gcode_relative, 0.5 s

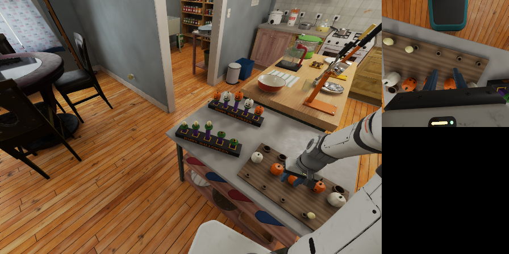R 439 -49 141, 0 1 -100, -7 100 1, 38. Base. Camera -4 188 745, 63 33 -71, 46 -89 0

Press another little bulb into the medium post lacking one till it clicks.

G91 G1 X-35.9 Y-102.4 Z-38.2
